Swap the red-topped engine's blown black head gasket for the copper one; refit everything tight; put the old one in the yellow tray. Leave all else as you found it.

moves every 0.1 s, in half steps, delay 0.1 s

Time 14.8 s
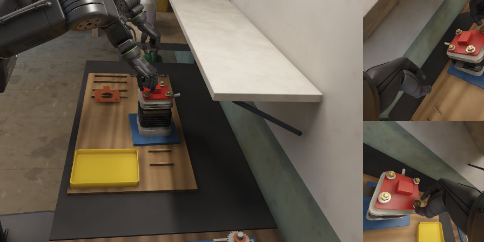C533 R484640506500600500595500469009t513524605i513555605m505536563r492534556l482533550e448558448 L482627563500600499402500521010t513477604i513445605m505463563r492466556l482467550e395566604

hold
Rt500505500i500496500
Rt500507498i501494499m500500499r500500499l500500499
Rt500508497i501493498m500500498r500500498l500500498
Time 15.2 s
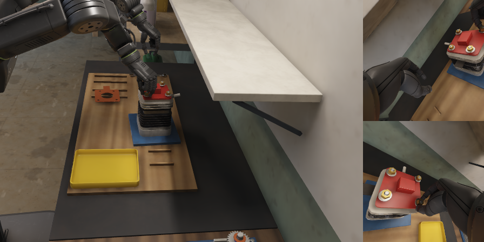C533 R483640506500600500595500469003t513529605i513553605m505536562r492534555l482533550e448558448 L482627563500600499402500521010t513477604i513445605m505463563r492466556l482467550e395566604

R498502498500498500500t500509497i501491497m500500497r500500497
R498504498500488500500t501509497i501492497l500500498e498496496
R498502496500474500500t501510497i501490497m500500497r500500498l500500498
R498502498500454500500t501511497r500500498e511514455
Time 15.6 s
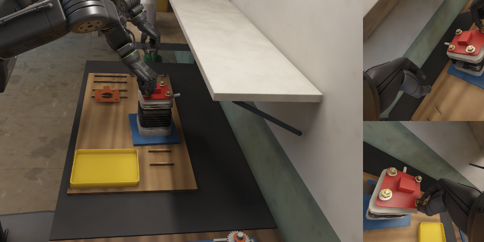C533 R483640506500600500597500475002t513530604i513552605m505536559r492534552l482533547e448558447 L482627563500600499402500521010t513477604i513445605m505463563r492466556l482467550e395566604

R498502498500440500500t501512496i502488497m500500497l501501498
R500504498500430500500t500513496i502487496r500501498
R498504498500426502500t499514495i502486495m500500498
R498504500500424502500t498516494i503485494m500501498r500501498l500501499e505524432
